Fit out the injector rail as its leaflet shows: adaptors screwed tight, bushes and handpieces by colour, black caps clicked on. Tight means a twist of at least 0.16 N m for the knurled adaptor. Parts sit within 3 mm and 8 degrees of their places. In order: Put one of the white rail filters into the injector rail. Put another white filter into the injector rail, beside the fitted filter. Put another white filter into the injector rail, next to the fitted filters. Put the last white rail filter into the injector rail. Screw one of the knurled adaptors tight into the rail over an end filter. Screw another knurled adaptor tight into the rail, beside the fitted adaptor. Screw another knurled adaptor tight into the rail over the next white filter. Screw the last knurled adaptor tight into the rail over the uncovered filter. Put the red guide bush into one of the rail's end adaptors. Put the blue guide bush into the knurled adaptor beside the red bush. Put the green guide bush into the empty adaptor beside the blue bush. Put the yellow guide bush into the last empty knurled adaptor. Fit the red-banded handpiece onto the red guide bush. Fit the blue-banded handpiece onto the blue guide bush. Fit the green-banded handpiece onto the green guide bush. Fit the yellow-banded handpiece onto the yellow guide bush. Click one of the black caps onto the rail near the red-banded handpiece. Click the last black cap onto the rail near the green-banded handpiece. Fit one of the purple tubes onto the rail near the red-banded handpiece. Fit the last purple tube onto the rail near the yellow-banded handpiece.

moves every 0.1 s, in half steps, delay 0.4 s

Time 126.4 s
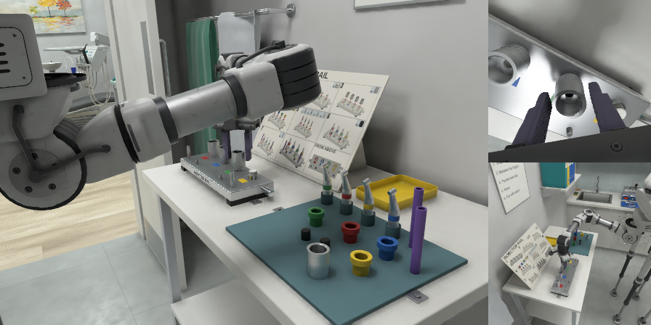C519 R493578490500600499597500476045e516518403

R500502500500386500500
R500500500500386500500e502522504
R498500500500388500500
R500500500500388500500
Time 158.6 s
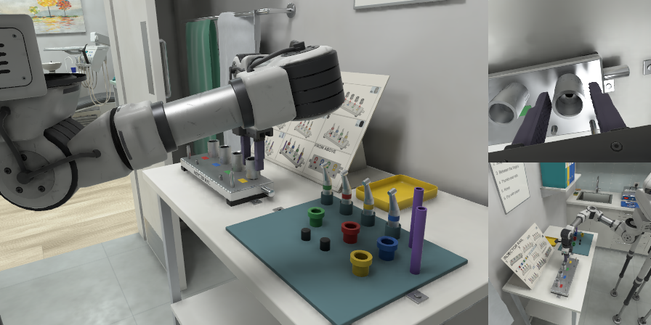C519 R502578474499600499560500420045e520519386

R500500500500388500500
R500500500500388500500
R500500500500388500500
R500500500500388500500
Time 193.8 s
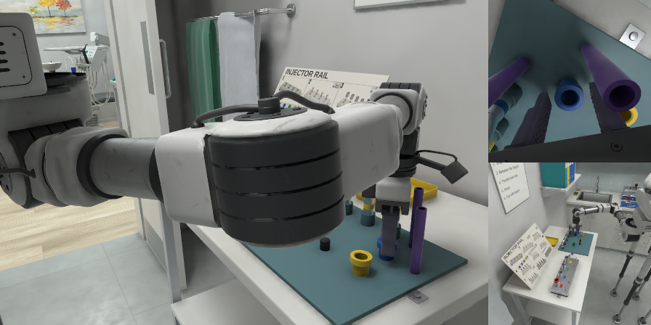C519 R555587391499600500465500406046e504525318

hold
R498496502
R496480504500500500493
R493460513500498500504
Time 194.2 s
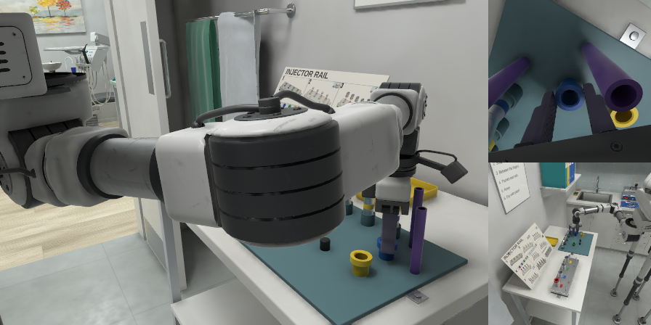C519 R555587392499600500465500406032e504525318

R477450538500492500500
R460452566500486500500
R448464585500484500500
R442474592500484500500
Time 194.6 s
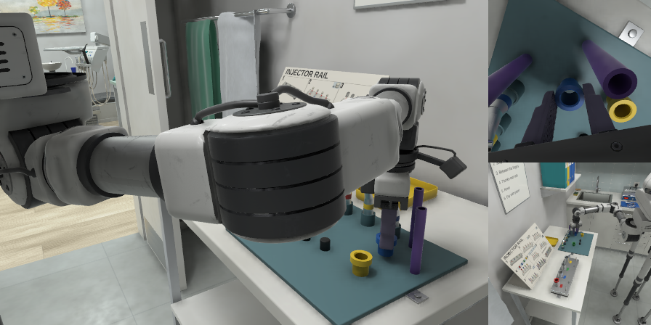C519 R554584392499600500465500406032e504525318

R442480594500482500500
R442482594500482500500e532492563
R442484594500482502500
R442486594500482502500
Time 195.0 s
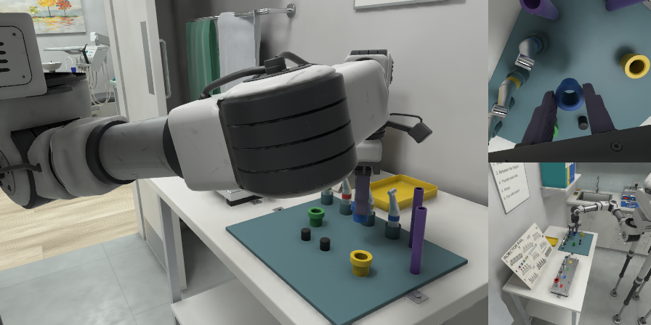C519 R545575407500600500474500403032e507519324

R443484596500482500500
R443484596502482500500
R442484594502482500500
R442486594500482500500
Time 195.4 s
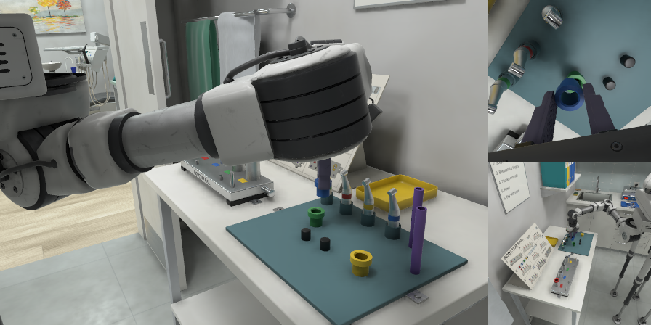C519 R533571427499600499488499401032e513516337

R442484594500482500500
R442484594502482500500
R442484594502482500500
R442486594500482500500e497500599
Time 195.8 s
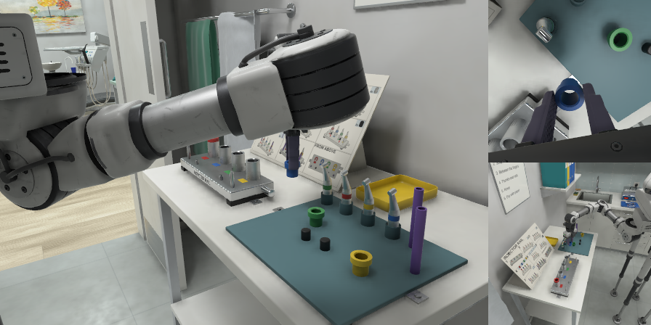C519 R521568447500600499501499400032e518513355

R442486594500482500500
R442486594500482500500
R442484594502482500500
R442484594502482500500
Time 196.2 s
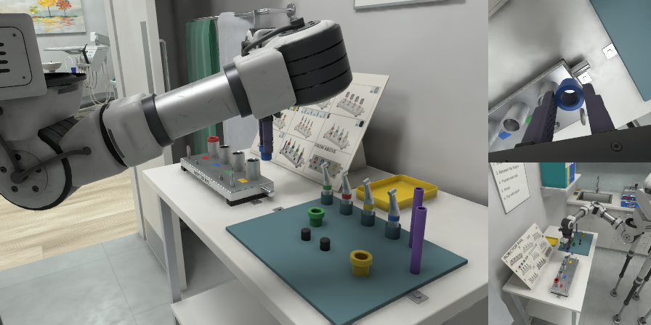C519 R509565467500600499515499401032e519511375

R442490594502482500500
R444500592500482500500
R455518575500486500500
R469530553502490500500
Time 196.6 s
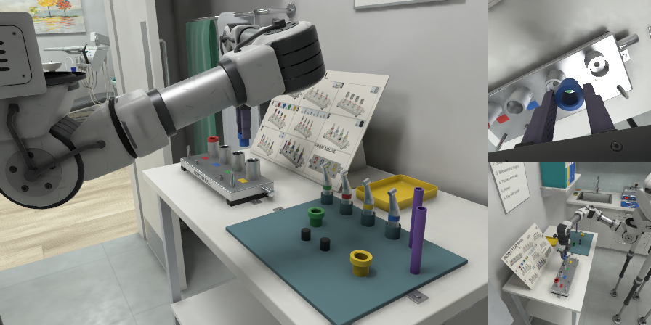C519 R496562487500600499528499404032e516510397

R484530528
R495522509
hold
hold
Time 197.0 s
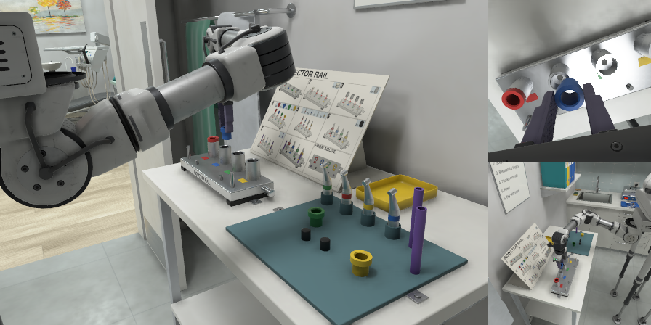C519 R486563504500600498539499408032e507511417

hold
hold
R500504500
R500508500
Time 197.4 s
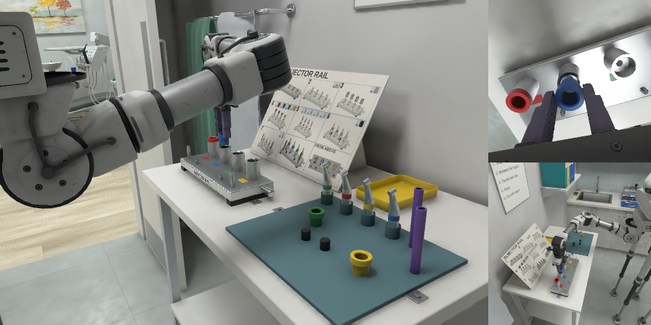C519 R484567507500600499540500408032e506514420

R500510500
R500512498
R500512498
R500512500
R500512500
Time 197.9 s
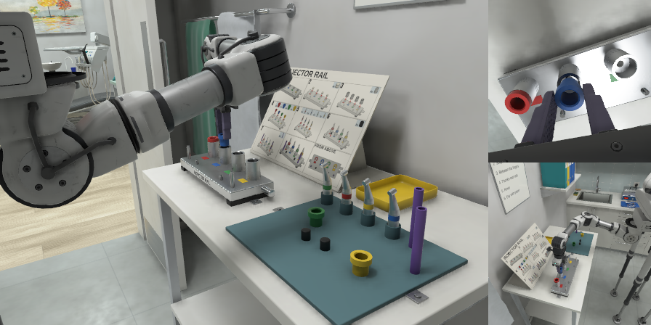C519 R484568507500600499540500408032e507514420

R500512500
R500512500
R500510500
R500510500
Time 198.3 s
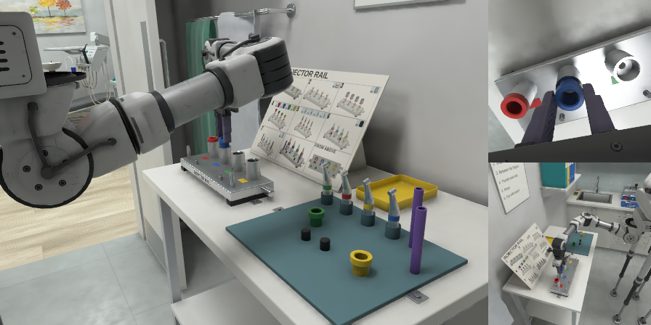C519 R484570506500600499540500408032e507515420

R500510500
R500508500
hold
hold
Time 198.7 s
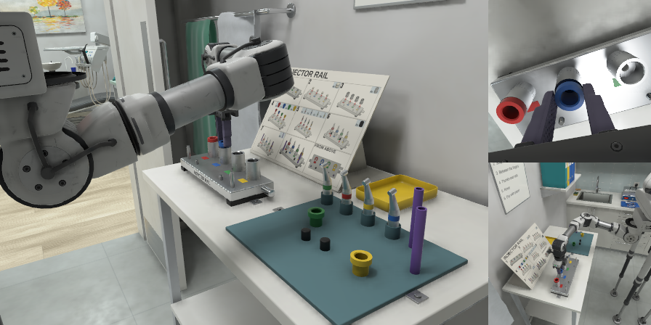C519 R484573506500600499540500408032e507516420

R500502500500500500514
hold
hold
hold
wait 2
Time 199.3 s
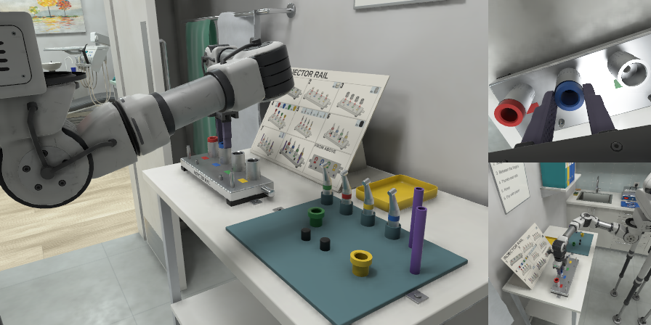C519 R484574506500600500540500408032e507517420

R502490498
R505472493
R516462474
R529466447
R543480422e537492422
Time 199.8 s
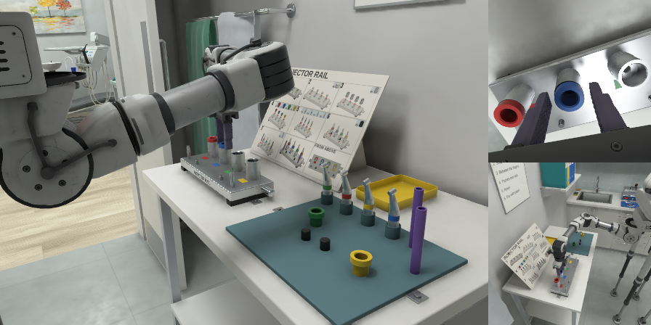C519 R484574506500600499540500408046e507517420

R550494411
R554506407
R552510407
R552512407
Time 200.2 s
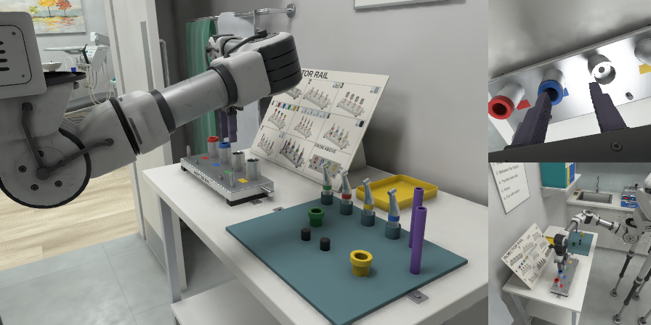C519 R489567498500600500540500408046e510514414

R552512409
R552512409
R552512409
R554514407e501514405
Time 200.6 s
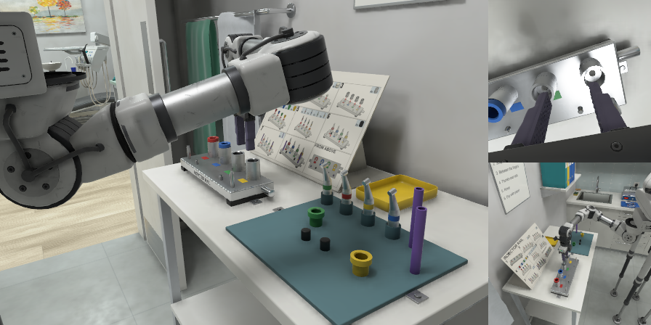C519 R500568479500600500540500408046e518514393

R554514407e497518406
R552512407e492516408
R552510409
R552512409
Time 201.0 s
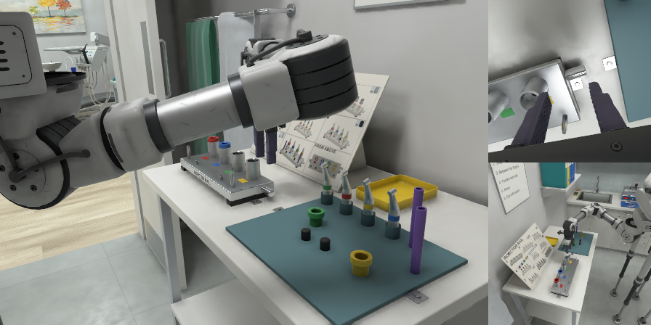C519 R511571459500600500540500408046e520515372

R552516409
R545522420
R535530441
R523530464
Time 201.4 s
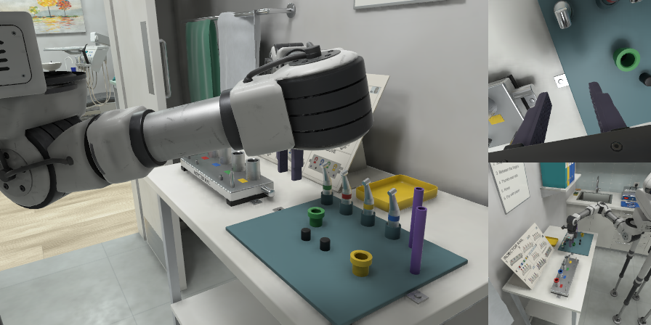C519 R522573439500600500540500408046e519518352

R510524483
R502514496
hold
R500500500
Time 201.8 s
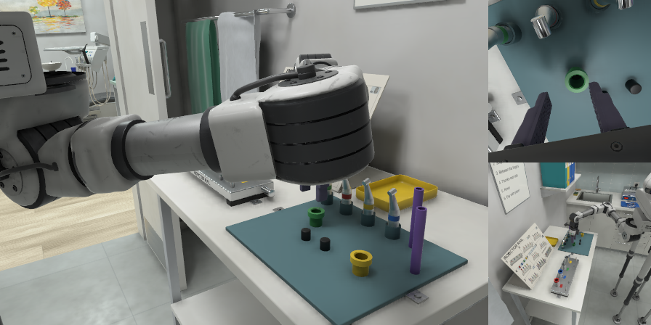C519 R531578424499600500540500408046e514522337

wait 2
R500512500
R500524500
R500530500
R500526500
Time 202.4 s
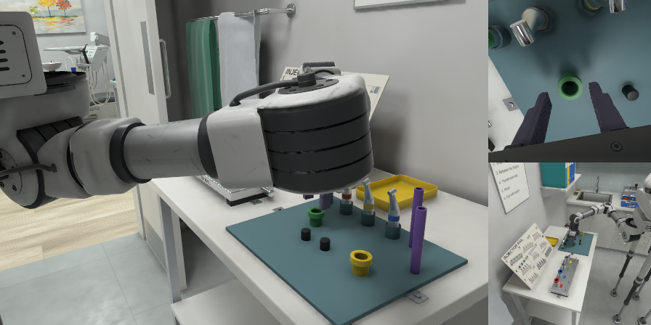C519 R531581423500600500540500408046e514523335

R498516500
hold
R500500500
R500500500500500500482
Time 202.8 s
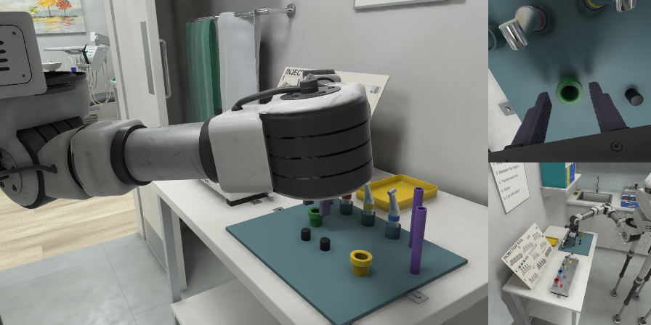C519 R531585423500600500540500408046e514525335

hold
hold
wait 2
R500500500500500500492
R500496500
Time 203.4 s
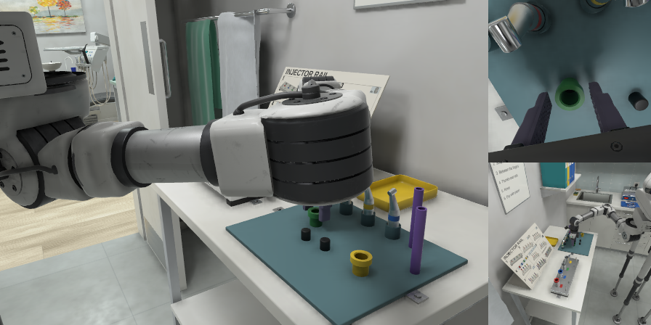C519 R531587423500600500540500408046e514526335

R500480502
R497462506500500500504
R486444525
R474436547500498500500e512470541
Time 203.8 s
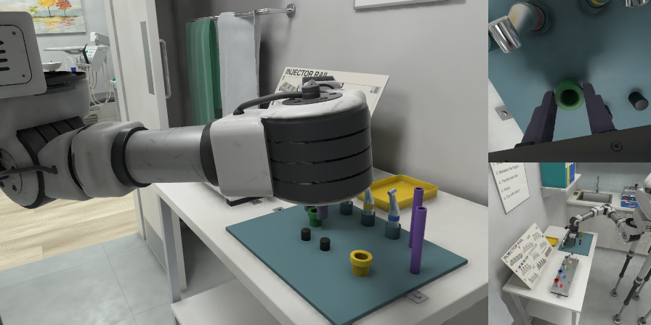C519 R531587423500600500540500408032e514526335

R462442566e518472561
R457454576500498500500e519474573
R452466585500498500500e520480581
R450476587500496500500e516482585
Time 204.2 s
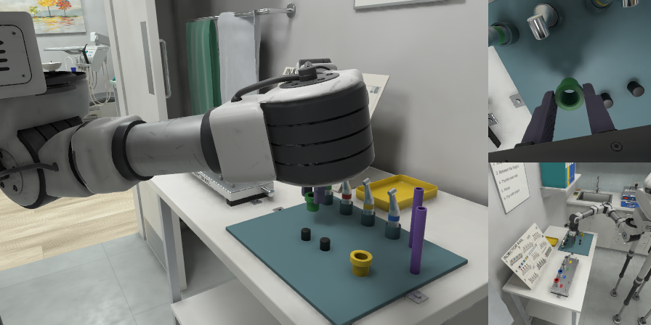C519 R529578427500600500540500408032e514522337

R450482589
R450484589500498500500
R450486589500498500500
R450488589502496500500
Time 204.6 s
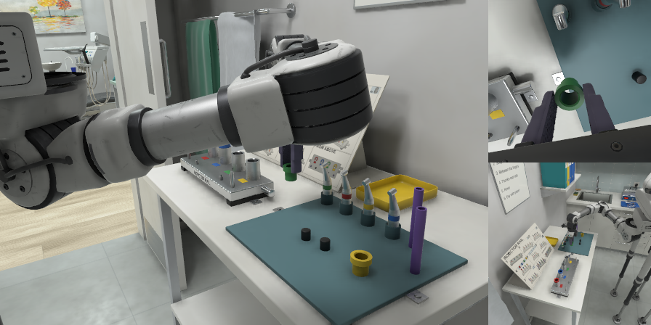C519 R520569443500600499541499409032e518517352

R450488589
R450488589500498500500
R450490589500498500500
R452494585502498500500
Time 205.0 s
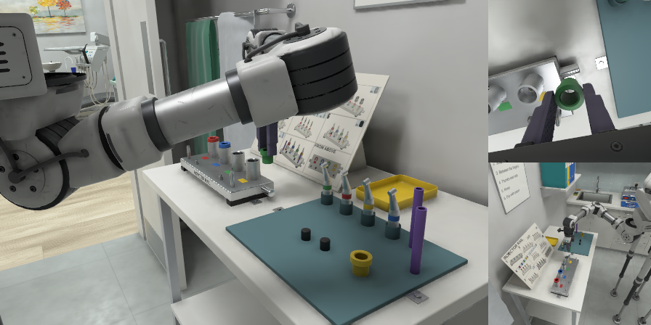C519 R509565462500600499543499410032e520513371

R460506568502498500500
R472516549
R486520525
R495516509500498500500
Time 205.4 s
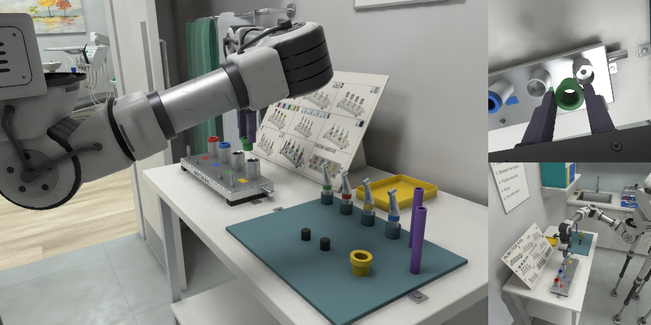C519 R498563481500600499545499411032e517511392

R498508500
hold
hold
hold
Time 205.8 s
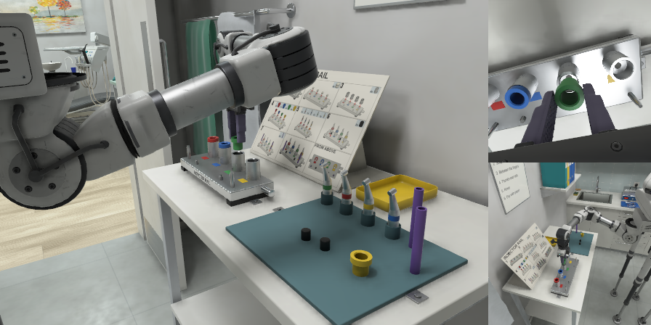C519 R494566490500600499545499411032e514512403

R500504500
R500508500
R500510500
R502512500
R502512500
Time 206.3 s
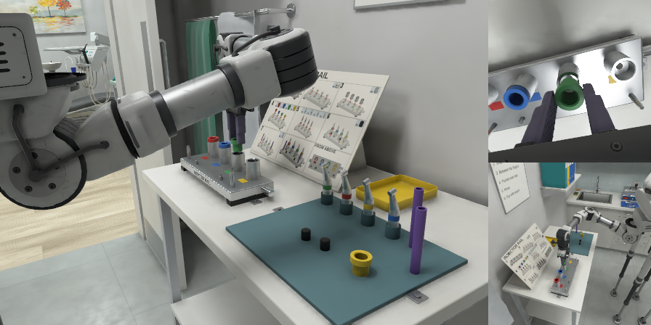C519 R493567490500600499546499411032e514512403

R500512500
R500512500
R500512500
R500510500
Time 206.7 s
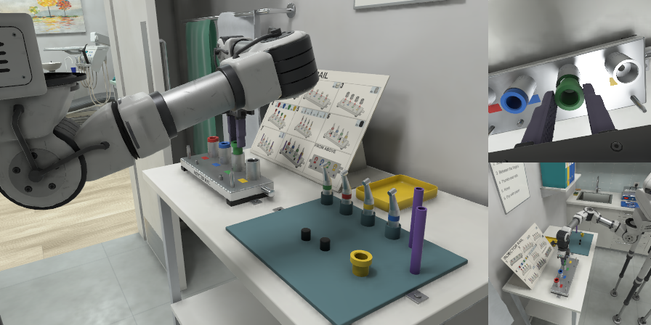C519 R493569490500600499546499411032e514513403

R500510500
R500512500
R500512500
hold
